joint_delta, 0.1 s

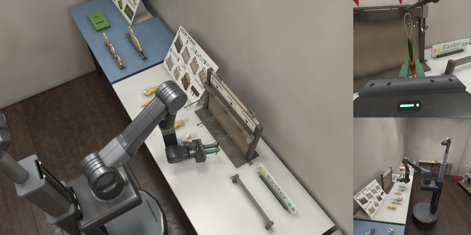R joints -7 70 106 23 -78 -2, 615 -79 122, 95 -27 -14, -27 -96 0, 15. Torso joints 505. Base. Camera 141 -625 1456, 24 51 -83, 87 -49 -4

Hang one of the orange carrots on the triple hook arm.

R513497466490534491498 B500500500
